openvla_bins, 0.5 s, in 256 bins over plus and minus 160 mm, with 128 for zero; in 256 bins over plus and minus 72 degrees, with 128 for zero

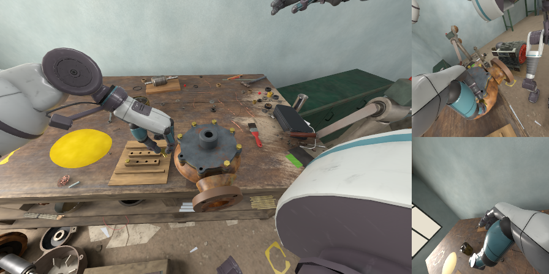R 280 -458 480, -88 48 8, -32 -69 65, 84, tips 21 6 153, 30 110 155, 6 110 155. L -134 36 425, 3 67 74, -100 4 0, 2, tips 21 -41 153, 24 -73 154, 9 -55 79. Base. Head -38 48. Camera 557, 0 -67 -74

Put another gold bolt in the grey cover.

128 128 128 128 128 128 179 128 128 128 128 128 128 128 128 128 199 130 88 128 128 128 1 128 128 128 128 128 128 128 128 128 128 128 128 128 128
